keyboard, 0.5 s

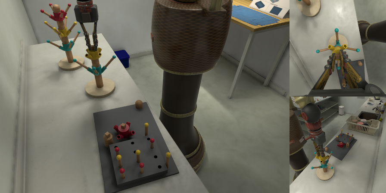R -252 433 883, -1 100 0, 99 1 15, 14. Base. Camera 697, 0 65 76, 100 1 0

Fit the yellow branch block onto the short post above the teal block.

> d3 f12 w1 x14
